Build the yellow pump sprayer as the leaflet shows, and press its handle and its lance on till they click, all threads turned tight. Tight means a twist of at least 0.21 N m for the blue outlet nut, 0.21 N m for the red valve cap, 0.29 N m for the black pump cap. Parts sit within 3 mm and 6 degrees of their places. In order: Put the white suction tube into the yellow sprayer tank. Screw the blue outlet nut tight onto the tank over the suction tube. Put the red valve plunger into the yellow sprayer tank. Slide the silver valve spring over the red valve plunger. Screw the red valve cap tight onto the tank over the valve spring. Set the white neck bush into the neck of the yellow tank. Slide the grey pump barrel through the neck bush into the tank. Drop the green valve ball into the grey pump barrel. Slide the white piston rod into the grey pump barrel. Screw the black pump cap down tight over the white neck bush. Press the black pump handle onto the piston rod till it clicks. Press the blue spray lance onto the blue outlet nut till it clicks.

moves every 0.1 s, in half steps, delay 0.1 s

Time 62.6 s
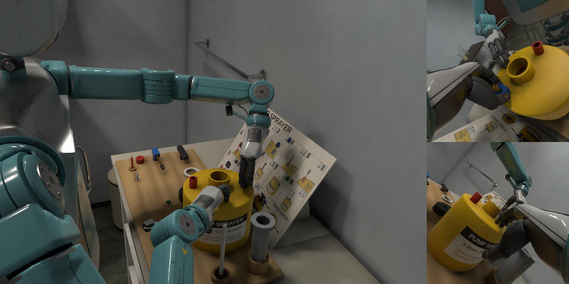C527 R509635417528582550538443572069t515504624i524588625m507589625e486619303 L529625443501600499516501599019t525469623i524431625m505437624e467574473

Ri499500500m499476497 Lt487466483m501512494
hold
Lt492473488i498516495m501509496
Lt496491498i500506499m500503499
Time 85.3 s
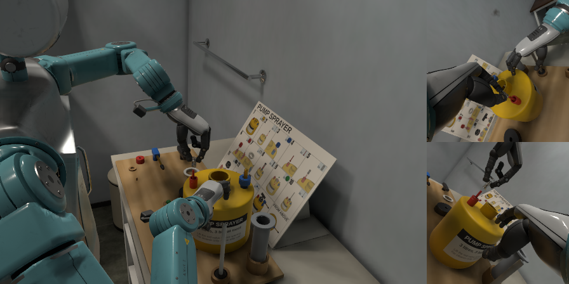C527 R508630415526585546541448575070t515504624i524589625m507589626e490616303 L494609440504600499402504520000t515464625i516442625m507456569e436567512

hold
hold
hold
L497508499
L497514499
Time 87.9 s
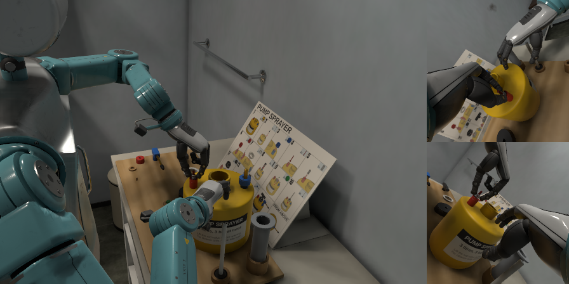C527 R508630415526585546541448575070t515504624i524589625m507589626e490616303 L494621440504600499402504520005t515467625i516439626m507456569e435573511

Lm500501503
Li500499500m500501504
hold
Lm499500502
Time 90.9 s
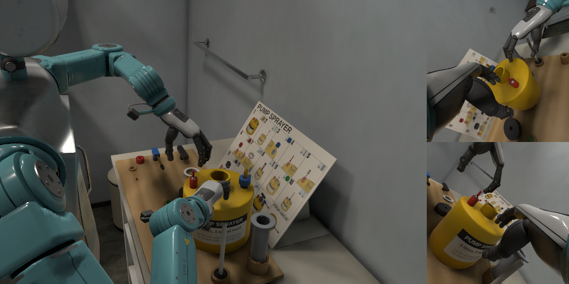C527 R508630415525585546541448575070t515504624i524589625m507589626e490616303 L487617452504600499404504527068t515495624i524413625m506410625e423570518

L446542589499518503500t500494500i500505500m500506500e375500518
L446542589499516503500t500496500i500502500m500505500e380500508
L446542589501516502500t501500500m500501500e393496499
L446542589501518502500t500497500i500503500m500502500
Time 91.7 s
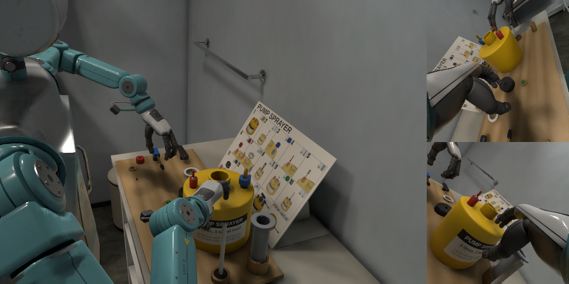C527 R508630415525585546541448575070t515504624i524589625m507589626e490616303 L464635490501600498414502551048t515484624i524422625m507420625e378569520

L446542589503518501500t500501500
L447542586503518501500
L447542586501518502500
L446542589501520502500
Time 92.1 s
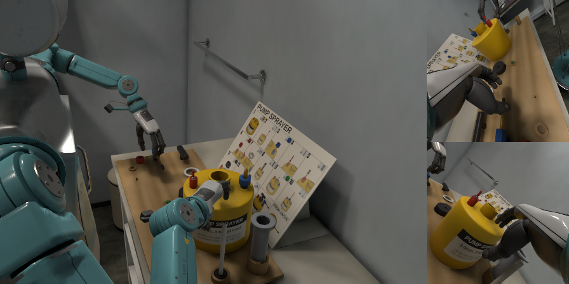C527 R508630415526585546541448575070t515504624i524589625m507589626e490616303 L450645511500600499422501563048t515485624i524421625m506421625e370568518

L448542585501520502500
L453540574503516501500
L466538557503510501500
L482534531501506502500
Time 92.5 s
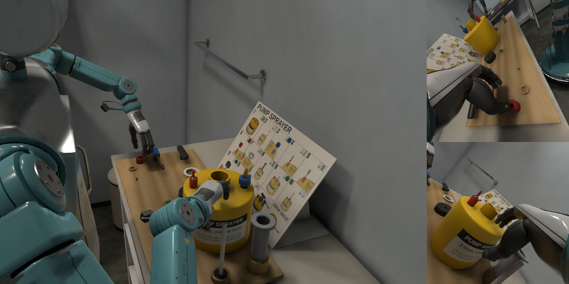C527 R508630415526585546541448575070t515504624i524589625m507589626e490616303 L441654527500600500430501571048t515485624i524421625m506421625e373570518

L493526512
hold
L500502500
hold
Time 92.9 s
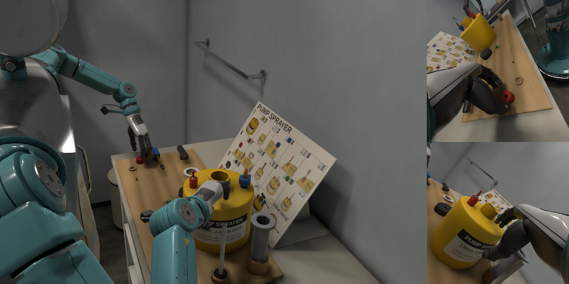C527 R508630415526585546541448575070t515504624i524589625m507589626e490616303 L440657529499600500430500572048t515485624i524421625m506421625e375571519

hold
hold
L502514499502500499500
L502528499
L500532500
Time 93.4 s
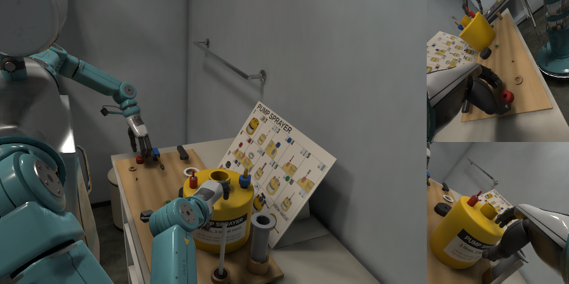C527 R508630415526585546541448575070t515504624i524589625m507589626e490616303 L440660528500600500431500572048t515485624i524421625m506421625e376572519

L499526503
L500514500
hold
L500500500
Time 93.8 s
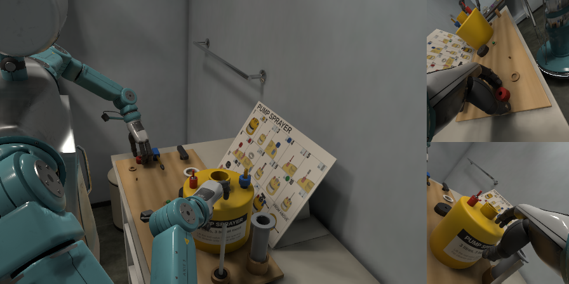C527 R508630415526585546541448575070t515504624i524589625m507589626e490616303 L440664529500600500430500572048t515485624i524421625m506421625e378573520

Lt500497500i500503500m500502500
Lt500492500i500508500m500508500
Lt500488500i500512500m500512500
Lt500489500i500512500m500512500
Lt500498500i500501500m500501500
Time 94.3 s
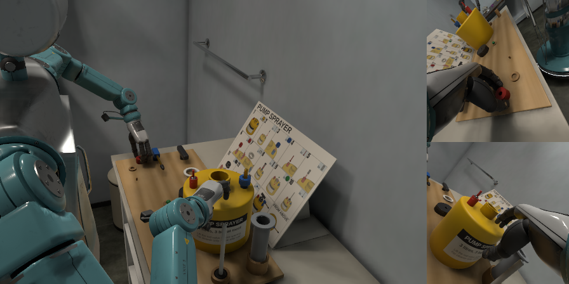C527 R508630415526585546541448575070t515504624i524589625m507589626e490616303 L440664529500600500430500572027t515475625i524432625m506432625e378573520

Lt501491498i499504499m500503499
Lt501484495i499507498m500506497
Lt502479493i499511497m500510496
Lt501482494
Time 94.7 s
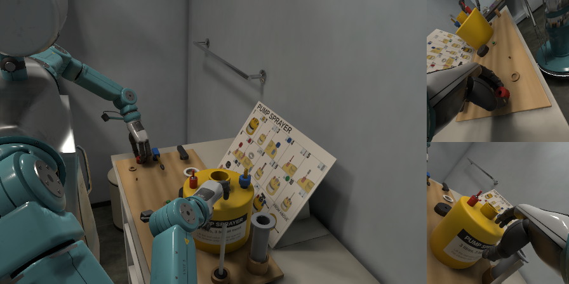C527 R508630415526585546541448575070t515504624i524589625m507589626e490616303 L440664529500600500430500572023t515471624i524433625m506433625e378573520

Lt501483495m500510497
Li498511497
hold
hold
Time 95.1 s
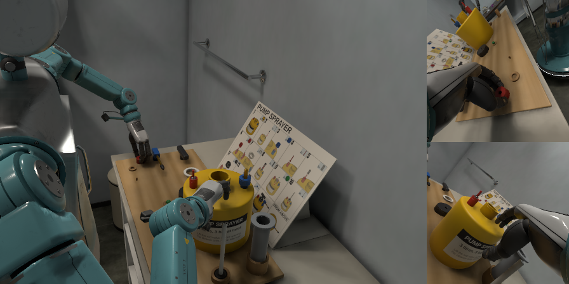C527 R508630415526585546541448575070t515504624i524589625m507589626e490616303 L440664529500600500430500572022t515471624i524434625m507433625e378573520

L503486493
L509470484500496500500
L519464471500484500500
L529464457500472500500
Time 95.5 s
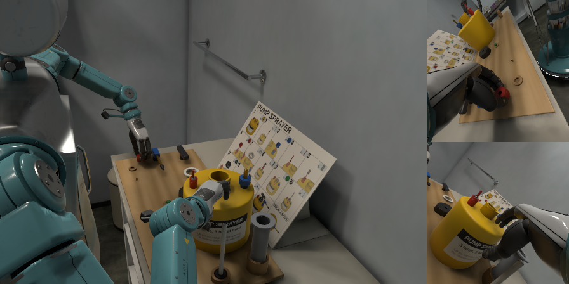C527 R508630415526585546541448575070t515504624i524589625m507589626e490616303 L442659525500600501427499568022t515471624i524434625m507433625e374571519

L534464446500458500500
L538464441500448500500
L539466443499448498500
L538468446499456498500
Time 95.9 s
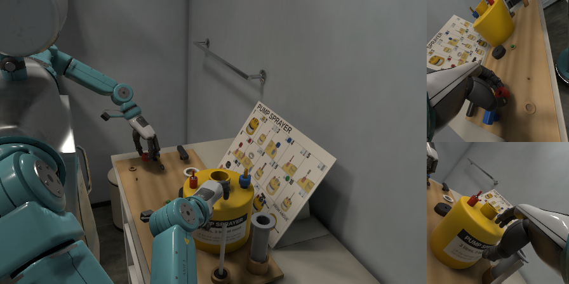C527 R508630415526585546541448575070t515504624i524589625m507589626e490616303 L450651514500600501408499540022t515471624i524434625m507433625e368567517

L539468447497460499500
L542468451497460499500
L544468451500460500500
L549468451500458500500
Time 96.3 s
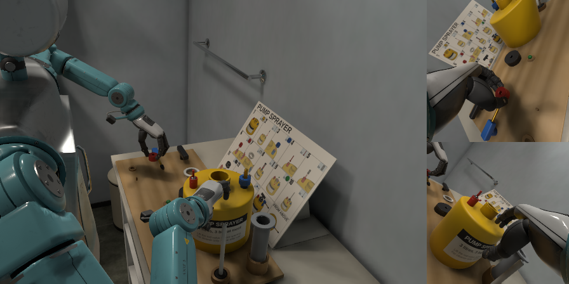C527 R508630415526585546541448575070t515504624i524589625m507589626e490616303 L459644502499600500401499512022t515471624i524434625m507433625e370567517

L559464444499454498500
L567460438499448498500e587520522
L569454435502444499500
L565452432502442499500
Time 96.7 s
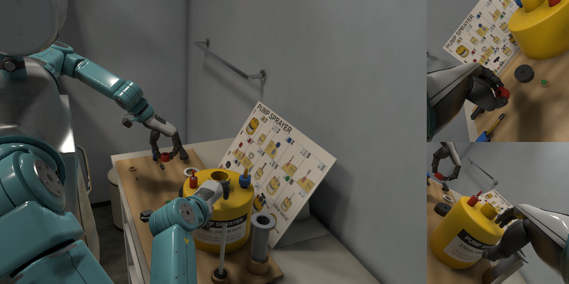C527 R508630415526585546541448575070t515504624i524589625m507589626e490616303 L470637491500600500402500480022t515471624i524434625m507433625e381571520

L557456426500442500500t503482495i499509498m499509497
L550456421500442500500e667512480
L540454416500440500500
L532454411500440500500e670494435
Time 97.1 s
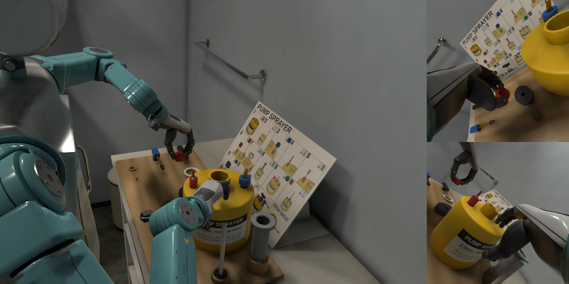C527 R508631415526585546541448575070t515504624i524589625m507589626e490616303 L483626473501600500423501437022t516471624i524434625m506434625e422575517

L528454409498442501500e660466415
L526456408499442503500e644436402
L524458414501438502500e621412393
L524460421501438502500e593408390
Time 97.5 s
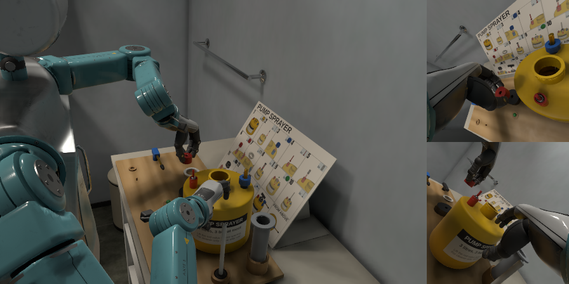C527 R508631415526585546541448575070t515504624i524589625m507589626e490616303 L489616453501600500457500410022t516471624i524434625m506434625e452563498

L522464432500446500500e564430402
L522472442500458500500t500483495i498510497e542450422
L517490460498476501500e526472445
L509504474e512482471
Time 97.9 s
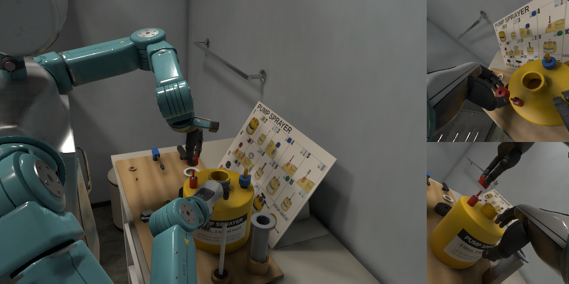C527 R508630415526585546541448575070t515504624i524589625m507589626e490615303 L494610441500600501487501401022t516471624i524434625m506434625e463551480

L504506488e506496487
Le502502496
hold
L500502500500500500500
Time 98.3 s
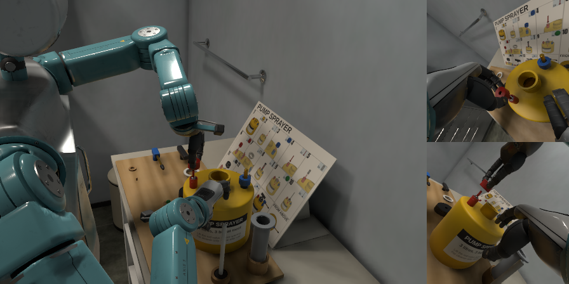C527 R508631415525585546541448575070t515504624i524589625m507589626e490616303 L494611439500600500487500401022t515471624i524434625m506434625e464550479

L501500502
hold
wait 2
L499506498e501496497
L497512499e499490496
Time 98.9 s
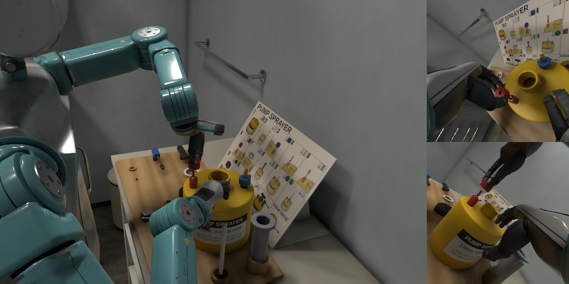C527 R508630415526585546541448575070t515504624i524589625m507589626e490616303 L494611439500600500488500401022t515471624i524434625m506434625e464550478

L497514499e499490496
R501500502 L500514500e499488496
R510504508 L500516500e501494494
R519506514 L500516500e501494494
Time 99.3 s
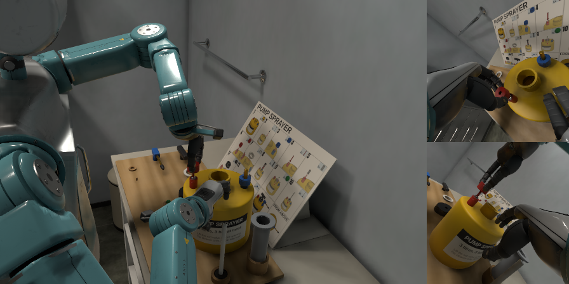C527 R509631415526585546541448575070t515504624i524589625m507589626e490616303 L494615439500600500487500401022t515471624i524434625m506434625e464548477

R523508516 L500518500e502494492
R519510514 L502522499e502494492
R511514509 L503522501
R504520507 L503518501
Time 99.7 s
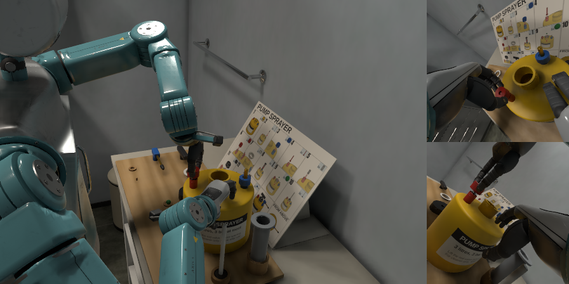C527 R513632418525585546541448575070t515504624i524589625m507589626e491616305 L494618439500600500488500401022t515471624i524434625m506434625e464547476

R503522505 L500512500
R502520503
R503520501i499500500
R503518501
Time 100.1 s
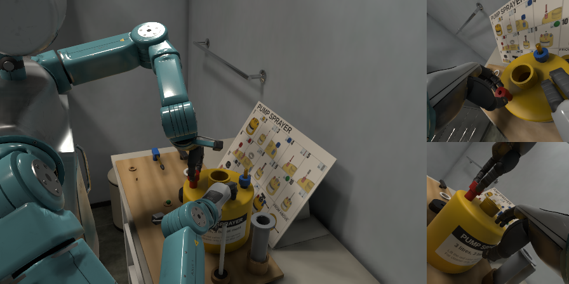C527 R513635419526584547540446574071t515504624i524590625m507592625e490617306 L494620439500600501488501401022t515471624i524434625m506434625e464548476

Rm500496500
Rm500495500
Ri500498500 L500502500500508500500
Rm500494501 L500502500498546501500
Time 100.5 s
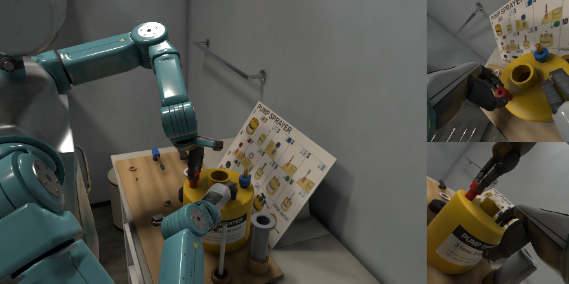C527 R513635419527584548540445573072t515504624i524590625m507592625e489618306 L494620439500600500488501401022t515471624i524434625m506434625e464548476

Rm500493501 L501504502498586501500
L501504502500606500500e461474560
Rm499492501 L500504500500610500500
L500504500499612503500
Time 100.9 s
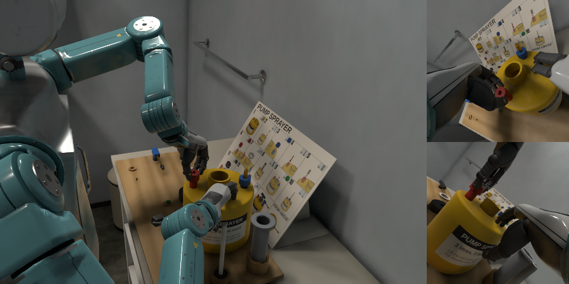C527 R513635419527584548540445573072t515504624i524590625m507592625e490618306 L494620439501600500432501427022t515471624i524434625m505434625e457544487

Ri500498501m499491501 L500504500499612503500e430494583
L500504500498612501500
Rm500491501 L500504500498612501500e425500567
L498504501498606501500
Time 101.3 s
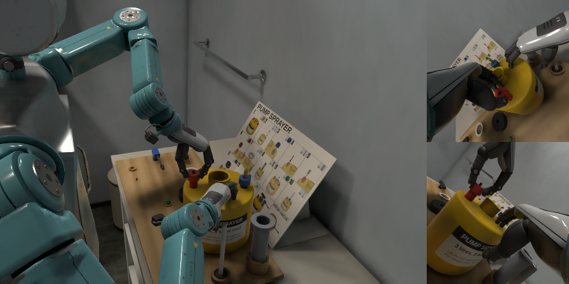C527 R513635419527583548540445573071t515504624i524589626m506591625e489618306 L494620439500600501400500500022t515471624i524435625m505434625e441543503

Rm500491500 L498506501498598501500e459472518
Ri500499500m500491500 L500504500498582501500e484448487
L500504500498560501500
Rm500490500 L503504501500546500500e503484491
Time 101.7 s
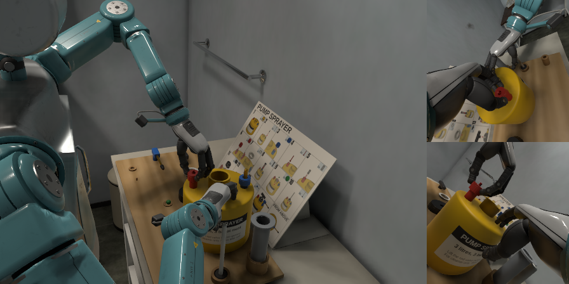C527 R513635419527583548540445573071t515504624i524589626m506591626e490618306 L494621440500600501418499557022t515471624i524435625m505434625e436537504

L503504501500544500500e501532516
L502504499498544501500e496570537
L502504499498554501500e502596535
Rm500489499 L502504499500570500500e511612524
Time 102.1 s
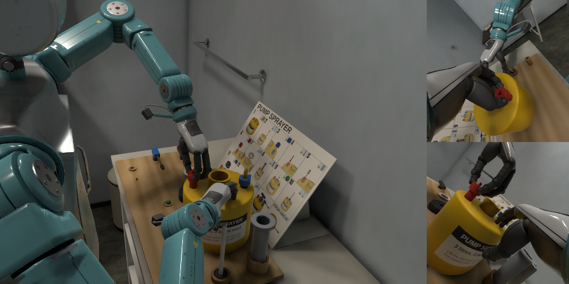C527 R513635419527583548540445573070t515504624i524589626m506591626e489618306 L494620440500600501441500581022t515472624i524435625m505434625e436542506

Ri500500499 L501504502498582501500t501481494m501507498e523608506
L501504502499594503500
L501504502501606502500
L502504499500612500500e573526440
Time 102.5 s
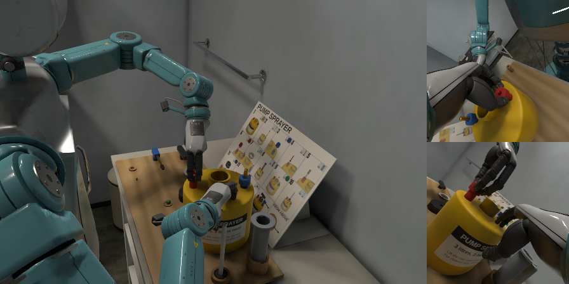C527 R513635419527583548540445573070t515504624i524589625m507591625e490618306 L494621440500600501505499600022t515472624i524435625m506434625e445564505

Ri500500501m499488500 L502504499498612501500
L502504499501612502500e571502419
L502504499501608502500t501485496i499507498m500506498e563488417
L500502500501572502500t500494498i499503499m500502499
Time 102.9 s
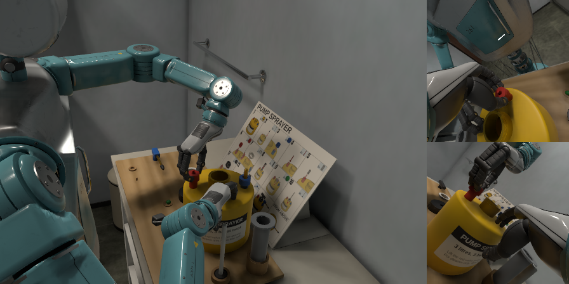C527 R513635420527584548540445573071t515504624i524589625m506590625e490618306 L494621440501600500576500564022t515472624i524435625m506434625e459564489

L500502500501530502500t500501500i500499500m500499500
Rm499487500
Lt500501500i500498500m500498500
Lt500501500i500497500m500497500
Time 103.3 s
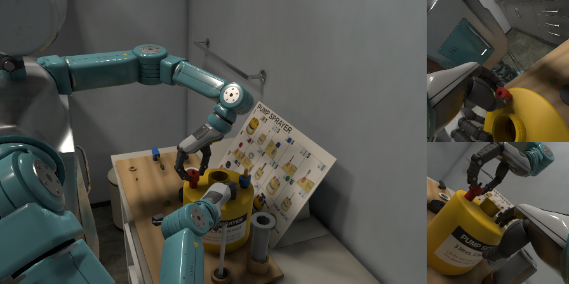C527 R513635420527583548540445573071t515504624i524589626m506590625e490618306 L494621440500600500589500546026t516474624i524434625m506433625e461564486

L503502501500502500500t500504500i500495500m500495500
Lt499505500
Rm500487499 Lt499504500
Lt500501500
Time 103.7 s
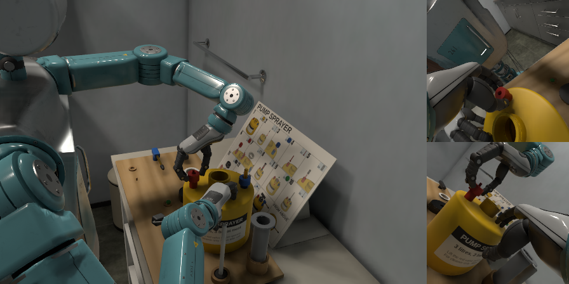C527 R513634420527583548540445573071t515504624i524589626m506590625e490618306 L494621440500600500589500545035t515478624i524429625m506428625e461564486

hold
Rm500486499
hold
Li500499500
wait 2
Rm499486499 L501500502500454500500
L501498502500408500500e452500568
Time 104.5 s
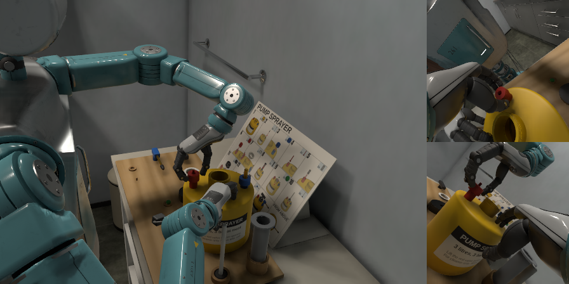C527 R513634419527583548540445573070t515504624i524589626m507590625e490618306 L494621440500600500583500556036t515479624i524428625m506428625e459564489

Ri500499499 L499498503500390500500
L501500502500390500500e428488577
L502500499499390498500
L500500500497390499500e428470558
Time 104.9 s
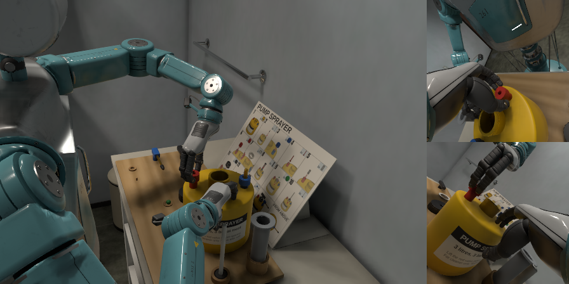C527 R513634420527583548540445573070t515504624i524589625m506590625e490618306 L494621440500600502527498596036t515479624i524428625m506428625e449563501

L500498500497400499500
Ri500500501 L502500499499412498500e459438518
L502500499499422498500
Rm500486500 L499500498497432499500
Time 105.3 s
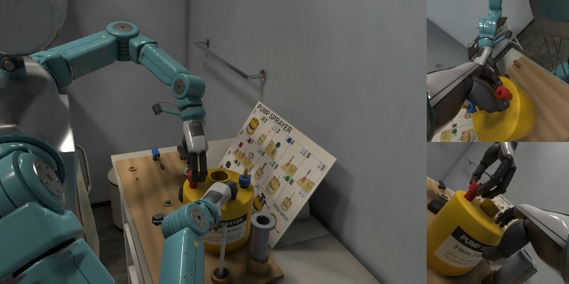C527 R513634420527583548540445573070t515504624i524589625m506589625e490618306 L494621440500600502457499590036t515479624i524428625m506428625e437554509

L499502498497440499500
L500500500498444501500e497476492
L499500498500438500500e498526508
Re504502502 L502500499500424500500e507566514
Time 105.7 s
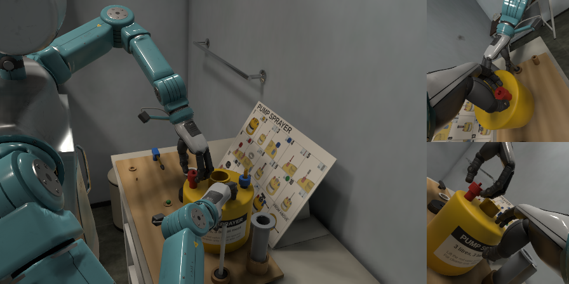C527 R513634420527583548540445573070t515504624i524589626m506590626e489618306 L493621440499600501422499563036t515479624i524428625m506428625e435543508

L506498501499414498500
L506500501499404498500
Rm500486499 L506500498502394499500
L504500499502390499500
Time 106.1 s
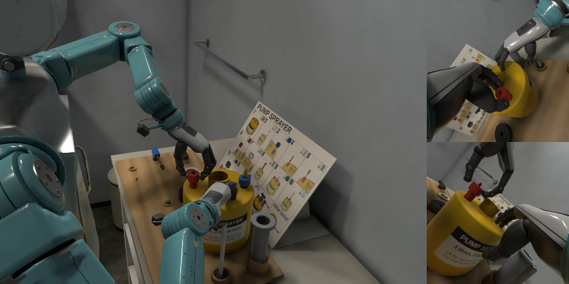C527 R513634420527583548540445573070t515504624i524589626m506590626e490618306 L494621440500600500400500502036t515479624i524428625m506428625e440553508

Ri499500500 L504502499502390499500e583498416
L502502499500388500500e576490408
L502500499501388502500e563482410
Rm499486499 L501500502501390502500e550484413
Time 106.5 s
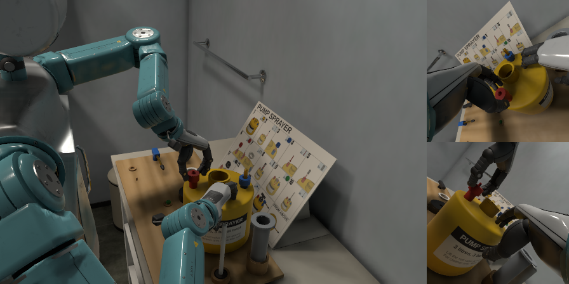C527 R514634420527583548540445573070t515504624i523589626m507589625e490618306 L494621439501600499431500428036t515479624i524428625m506428625e456554492

L501502502503394501500t500498500i500501500m500501500e539480421
Ri501500500 L502502499501428502500t500495500i500506500m500504500e522480447
L502498499501468502500i500509500e507476471
Lt500496500i500504500m500504500
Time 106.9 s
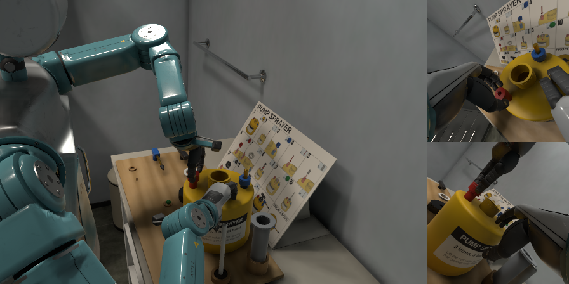C527 R513634420527583548540445573070t515504624i523589626m506589625e490618306 L494621439500600500486500401030t515476624i524431625m506430625e464550477

Rm499486498 Lt500496500i500504500m500504500e500484493
L503502501500504500500t500501500i500499500m500504500
L503502501500510500500t500494498i499503499m500502499
L501502502500544500500t501486496i499506498m500505498
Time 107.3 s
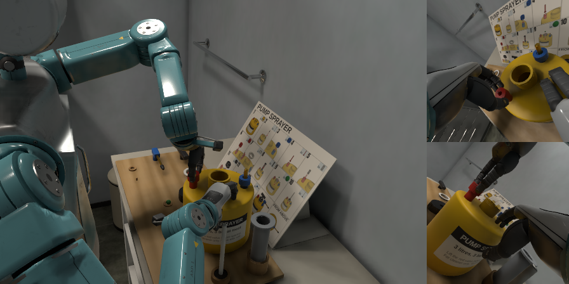C527 R513634420527583548540445573070t515504624i524590625m506589625e490618306 L494621439500600500486500401026t515475625i524434625m506433625e464547475

Rm500486499 L500502500500584500500t502478494i499509498m500507497
L500500500500606500500t501480494i499509498m500508497
L500500500498610501500
L500502500498610501500i498510497m499509497
